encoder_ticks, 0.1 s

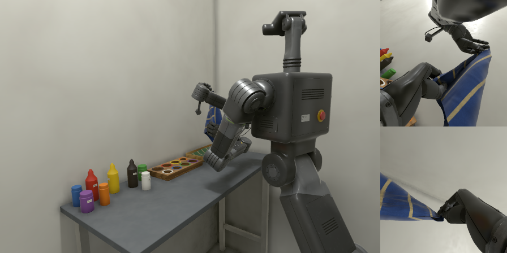R joints 69 -19 -62 73 -50 -116 -19, 514 2 426, 21 -98 -5, 97 20 17, 0, tips 10 50 122, 22 45 124, 0 54 128, -13 47 122, -28 49 110. L joints 33 0 -71 81 -86 -103 158, 492 12 247, 97 -2 23, 8 -90 -42, 0, tips 16 -50 120, 22 -58 125, 4 -55 124, -13 -51 122, -27 -53 109. Torso joints 392. Base. Camera -572 827 448, 84 -53 -16, -54 -84 -3
2828,1836,1342,2874,1482,731,1827,0,10,50,122,22,45,124,0,54,128,-13,47,122,-28,49,110,2427,2053,1236,2970,1074,879,3851,0,16,-50,120,22,-58,125,4,-55,124,-13,-51,122,-27,-53,109,392,0,0,2048

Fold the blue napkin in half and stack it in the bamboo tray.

2816,1865,1338,2935,1499,747,1819,0,20,76,106,18,30,116,5,39,120,-13,47,122,-28,50,110,2429,2050,1235,2963,1072,879,3854,0,19,-69,110,20,-39,117,4,-48,121,-13,-51,122,-27,-53,109,392,0,0,2048
